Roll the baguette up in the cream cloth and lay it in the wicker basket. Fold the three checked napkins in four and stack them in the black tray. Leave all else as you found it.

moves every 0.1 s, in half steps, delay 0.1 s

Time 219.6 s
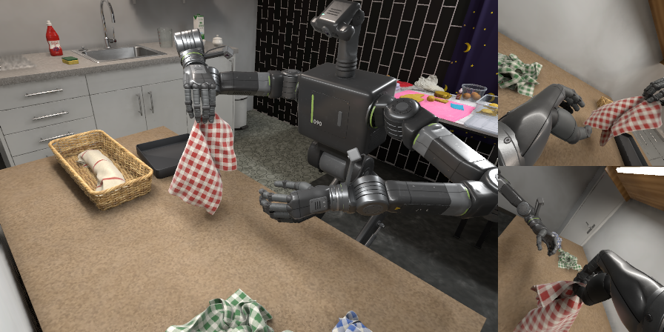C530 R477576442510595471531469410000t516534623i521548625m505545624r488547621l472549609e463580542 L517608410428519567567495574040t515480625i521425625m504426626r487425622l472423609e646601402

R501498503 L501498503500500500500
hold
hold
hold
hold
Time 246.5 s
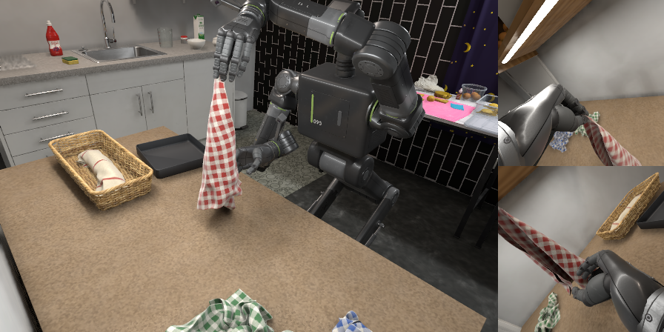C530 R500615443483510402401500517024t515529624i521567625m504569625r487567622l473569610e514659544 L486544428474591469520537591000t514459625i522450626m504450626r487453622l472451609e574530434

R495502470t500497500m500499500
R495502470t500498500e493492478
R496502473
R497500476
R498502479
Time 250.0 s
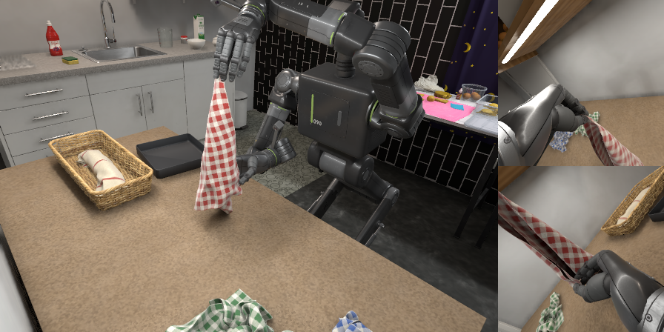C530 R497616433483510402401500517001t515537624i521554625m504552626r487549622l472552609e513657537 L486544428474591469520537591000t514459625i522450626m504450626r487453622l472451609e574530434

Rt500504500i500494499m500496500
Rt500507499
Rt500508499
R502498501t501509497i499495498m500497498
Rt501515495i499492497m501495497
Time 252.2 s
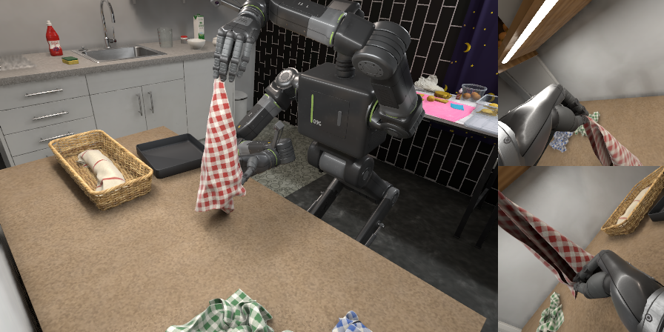C530 R497616433483509402401500517000t514538625i522549625m504548626r487547622l472549609e489640534 L486544428474591469520537591000t514459625i522450626m504450626r487453622l472451609e574530434

Re447420480
Re453418478
R504496502503498499500e465432480 L506496496
R507492504506498501500e479456489 L512492490498504499500
R512486506512496504500 L519488481498508499500
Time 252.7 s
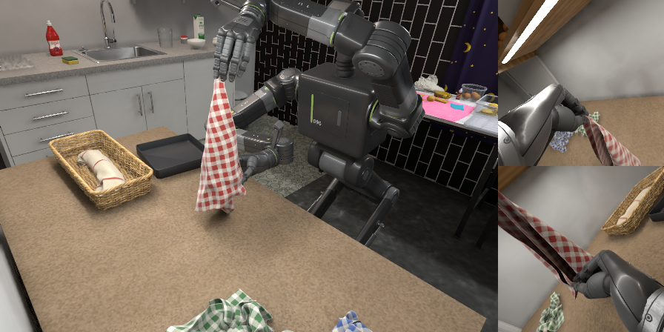C530 R497616433484510402401500516000t514538625i522549625m504548626r487547622l472549609e477621529 L486544427474591469520537591000t514459625i522450626m504450626r487453622l472451609e574530434

R518478509514494507500 L526482471498512499500
R521474511516490508500 L532482460500514500500
R523470512518490509500 L536480456500516500500
R526468511520490510500 L538482452498516499500e553506458
R526466511521490511500 L538482452498518499500e557506459
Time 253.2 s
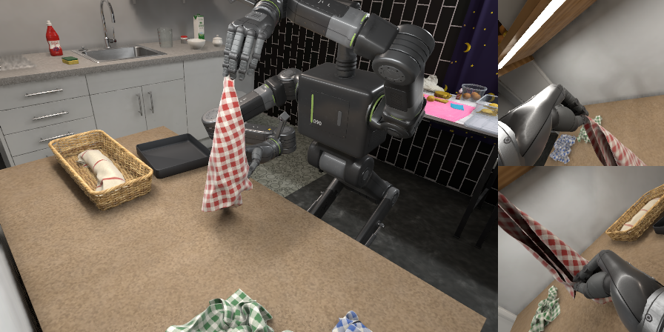C530 R501611435489522403401492510000t514538625i522549625m504548626r487547622l472549609e474616528 L493540419471591471531537588000t513459625i521450626m504450626r487453622l472451609e583531426

R526464511521490511500 L540484453498518499500
R525462513521490511500 L539484455498518499500
R526462511521490511500e492456485 L539488455498516499500
R523464512521490511500e493454483 L537490454498518499500
R524462510520490510500e495456484 L539490455498518499500
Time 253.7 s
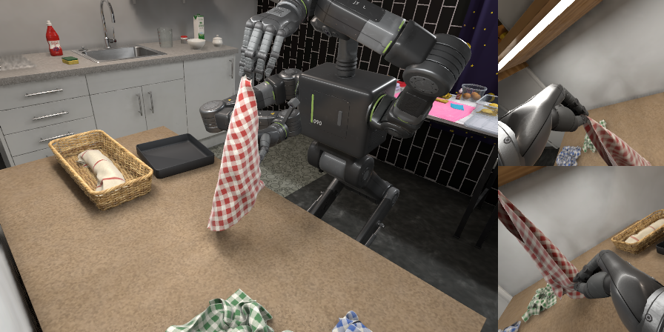C530 R508604438494539408402482499000t514539625i522549625m504548626r487547622l472549609e473607525 L502537407468591474543538582000t513458625i521450626m504449626r487453622l472451609e596534417

R524462510521490511500e497460483 L539492455498518499500
R525458508521490511500e500456482 L538494457498516499500
R524460510522490509500e503456481 L537498458499518497500
R525460508520490508500i498492497e503456481 L537498458498518499500
R523460507520490510500 L539500459500518500500
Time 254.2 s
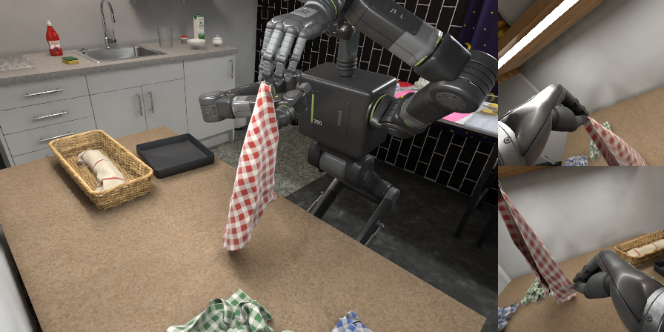C530 R513595440498555416404475486000t514539625i522548625m504548626r487547622l472549609e472596520 L511537396466591478556539573000t513458625i521450625m504449626r487453622l472451609e608539409

R524460506521490511500 L538502461498516499500
R524458506521490511500e507444481 L538502461498516499500
R525458504521488511500e506430488 L537504463498518499500
R522458505520490510500e507418495 L539506464498518499500
R523458503520490508500e510414498 L538508466498518499500
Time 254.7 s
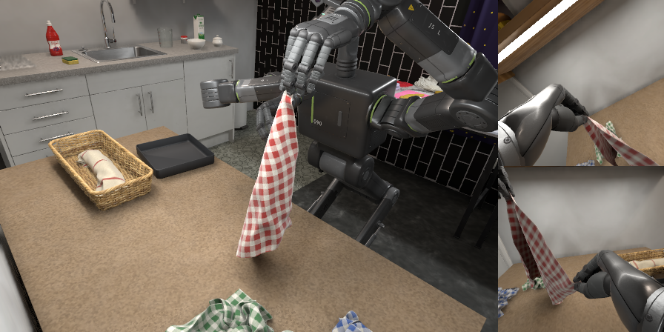C530 R519586441499569427409470473000t513539625i522549625m504548626r487547622l472549609e474583516 L520538385463591483566539564000t513458625i521450625m504449626r487453622l472451609e618547404

R523458503520490508500e513416500 L538510466498518499500
R522458500521490511500e517416502 L538512466499518497500
R522458500521490511500e523416503 L537512467498516499500
R523458498521490511500 L536516469498516499500
R524458497520490510500e529420508 L537516472498518499500
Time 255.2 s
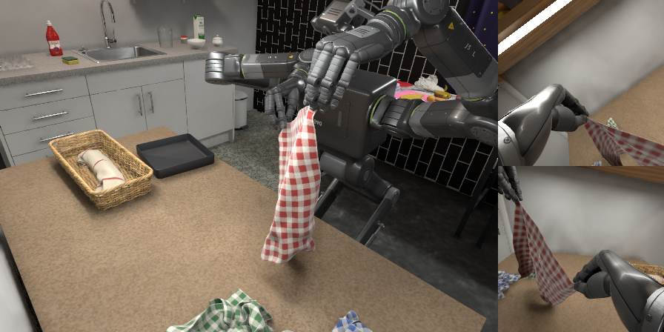C530 R525577441498580441414469460000t513539625i522549625m504548626r487547622l472549609e478562516 L529541376462592487575539553000t513458625i521451625m504449626r487453622l472451609e627554402

R525460495520488510500e532420512 L537518472499518497500
R523458494520490510500e536420514 L538518474499518497500
R525460495522490509500e538432508 L537518476498518499500
R524458492522490509500e544434507 L535520475498518499500
R525458490520490510500e546438508 L535522475498516499500
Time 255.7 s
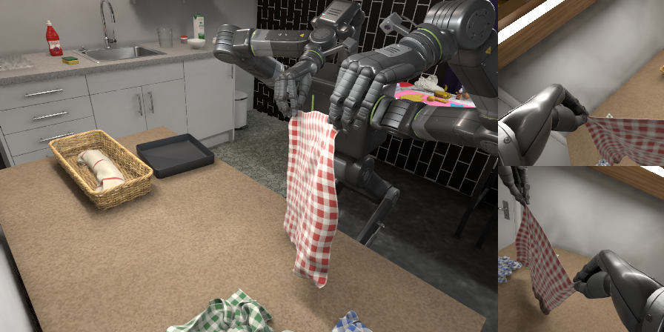C530 R531568440496590456421470447000t513539625i522549625m504548626r487547622l472549609e486543518 L538546369461592492583539540000t513458625i521451625m504449626r487453622l472451609e634560400

R525458490520490510500e546448501 L536522478498516499500
R523460490520490510500e543464491 L535520480498516499500
R523464490518490509500e540476484 L534520482498516499500
R519468489516490508500 L529520483499514497500
R516474490514492507500 L523516490499512497500
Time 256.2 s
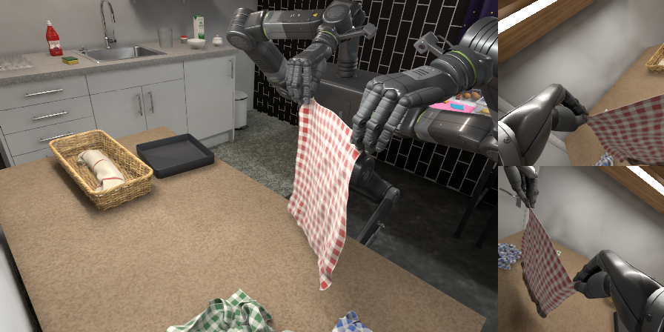C530 R537559437491595471428474436000t513539625i522549625m504548626r487547622l472549609e497532517 L547552364461592496588538528000t513458625i521451625m504449626r487453622l472451609e639565400

R513476493511494505500 L517510493500510500500
R510484498507496504500e525484495 L513506496500508500500
R506488501504498502500e517484502 L510504498
hold
hold
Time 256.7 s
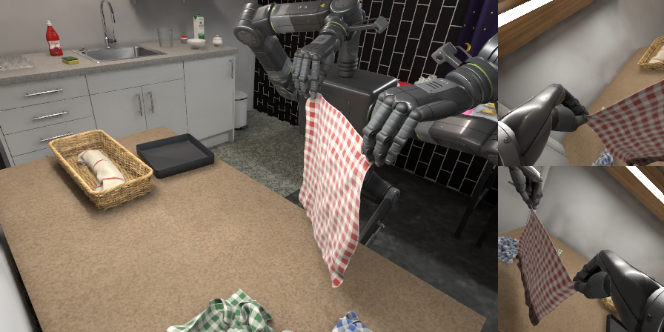C530 R539555435488597478431476431000t513539625i522549625m504548626r487547622l472549609e503528516 L550555362462592499590538522000t513458625i521451625m504449626r487453622l472451609e640567400

hold
hold
hold
hold
hold
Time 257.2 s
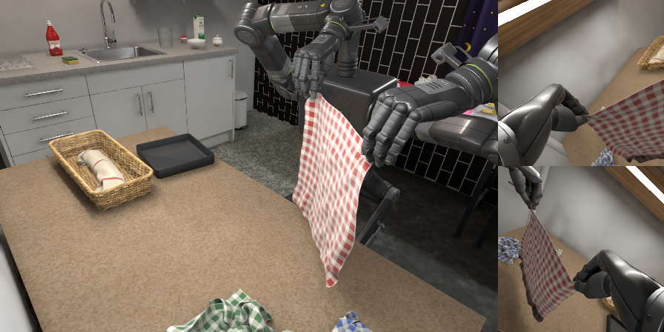C530 R539556435489597478431476431000t513539625i522549625m504548626r487547622l472549609e503528516 L550555362462592499590537522000t513458625i521451625m504449626r487453622l472451609e641567400

hold
hold
hold
hold
hold
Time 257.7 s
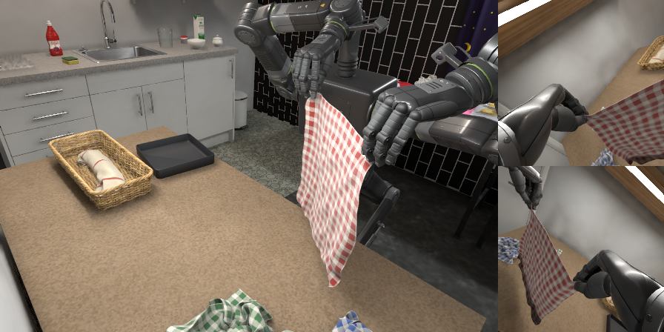C530 R539556435489597478431476431000t513539625i522549625m504548626r487547622l472549609e503528516 L550555362462592499590537522000t513458625i521451625m504449626r487453622l472451609e641567400

hold
hold
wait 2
B500502496
B500506487
B499511476
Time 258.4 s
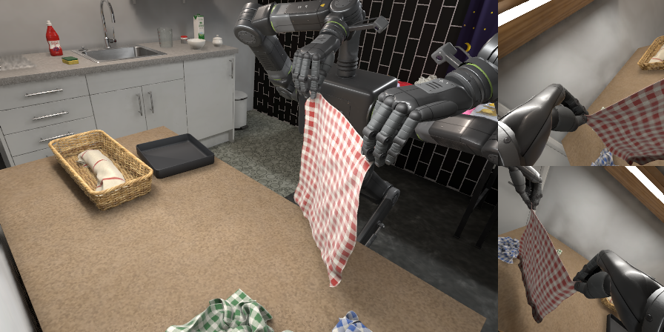C530 R539555435488597478431476432000t513539625i522549625m504548626r487547622l472549609e503528516 L550555362462592499590537522000t513458625i521451625m504449626r487453622l472451609e640567400

B499516466
B499520457
B500524448
B500527440
B500531433
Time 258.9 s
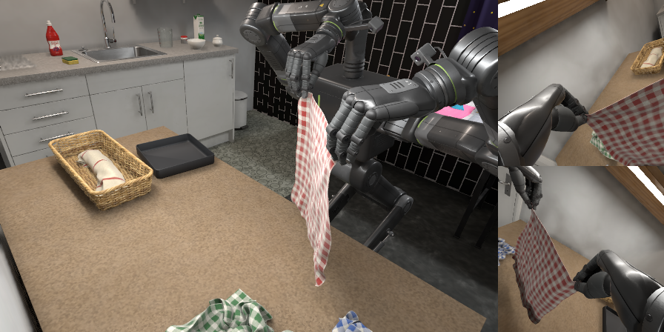C530 R534555436486597480423476441000t513539625i522549625m504548626r487547622l472549609e508528521 L535555362462592504592538510000t513458625i521451625m504449626r487453622l472451609e629567388

B500533428
B500535423
B500537419
B500538417
B501538417
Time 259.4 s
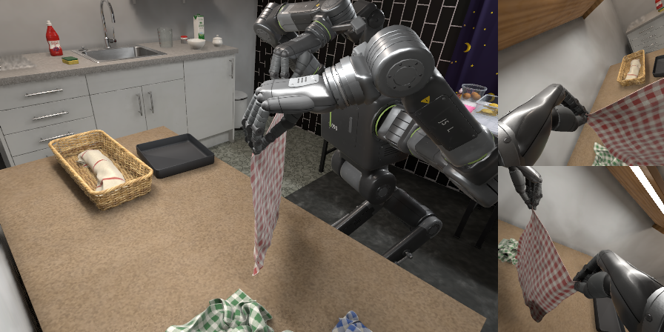C530 R522555441481597484410476464000t514539625i522550625m504548626r487547622l472549609e520528529 L503555369464592514592537485000t513458625i521451625m504449626r487453622l472451609e602567369

B501538418
B500537419
R501498503 B500535422
L503496504499500502500 B500533426
B500531433
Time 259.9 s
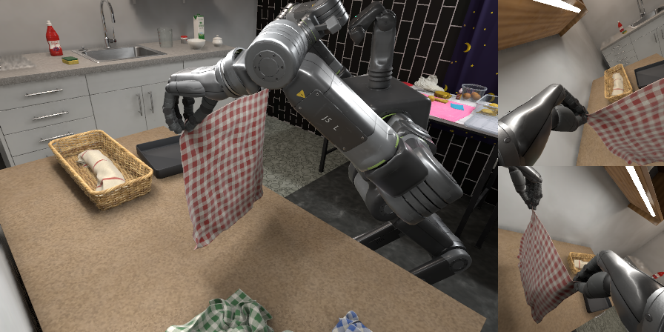C530 R511556449477597491403476492000t514539625i522550625m504548626r487547622l472549609e536528534 L472555386470592524583537459000t513458625i521451625m504449626r487453622l472451609e566567357

B500528440
B500524447
B499520457
B499516465
B499511475
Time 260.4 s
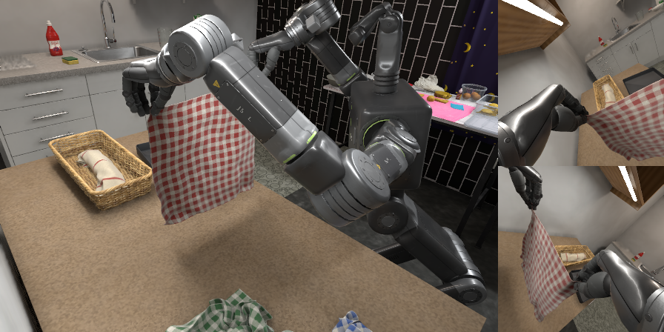C530 R505556457476597496404476512000t514539625i522550626m504548626r487547622l472549609e547528535 L454556403475592529572538442000t513458625i521451625m504449626r487453622l472451609e540567355

B500506486
hold
hold
hold
hold
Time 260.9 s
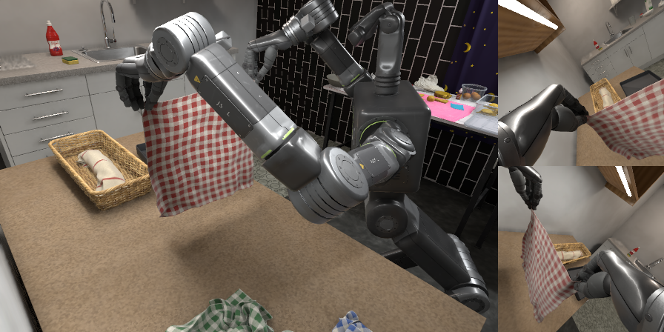C530 R504555459475597497404476517000t514539625i522550626m504548626r487547622l472549609e550528535 L451555408477592530569538439000t513458625i521451625m504449626r487453622l472451609e534567356

hold
hold
hold
hold
hold
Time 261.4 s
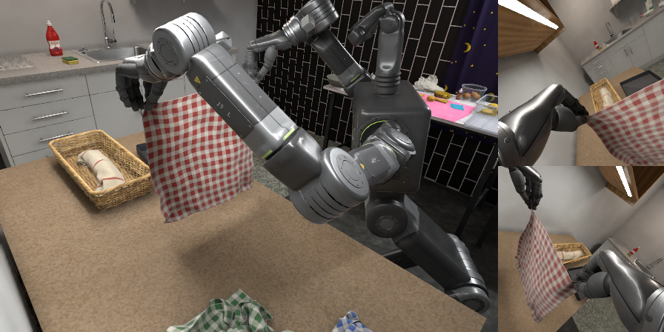C530 R505556459475597497404476517000t514539625i522550626m504548626r487547622l472549609e550528534 L451555408476592530569538439000t513458625i521451625m504449626r487453622l472451609e534568356

hold
hold
hold
hold
hold
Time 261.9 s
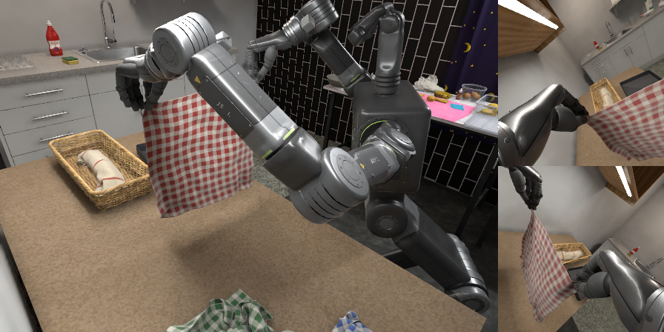C530 R505555459475597497404476517000t514539625i522550626m504548626r487547622l472549609e550528535 L451555408476592530569538439000t513458625i521451625m504449626r487453622l472451609e534568356

hold
hold
hold
hold
hold
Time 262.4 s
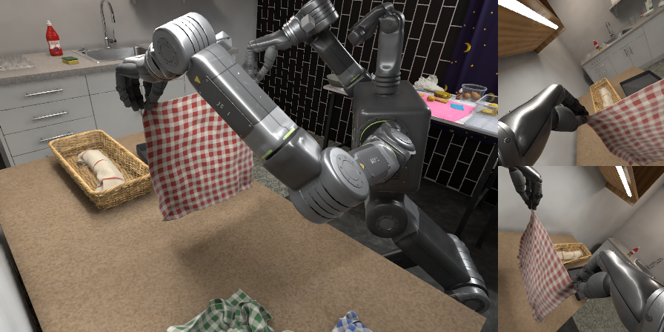C530 R505556459475597497404476517000t514539625i522550626m504548626r487547622l472549609e550528535 L451555408476592530569538439000t513458625i521451625m504449626r487453622l472451609e534568356

hold
hold
hold
hold
hold
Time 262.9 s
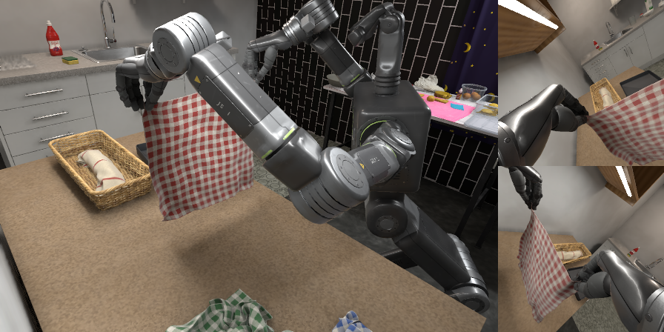C530 R505555459475597497404476517000t514539625i522550626m504548626r487547622l472549609e550528535 L451555408476592530569538439000t513458625i521451625m504449626r487453622l472451609e534568356

hold
hold
hold
hold
hold
B495495499
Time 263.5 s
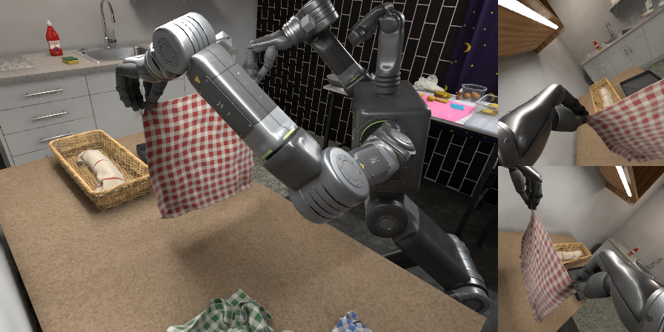C530 R505555459475597497404476517000t514539625i522550626m504548626r487547622l472549609e550528535 L451555408476592530569538439000t513458625i521451625m504449626r487453622l472451609e534568356

B485485496
B474473494
B466465492
B462462492
B466465492
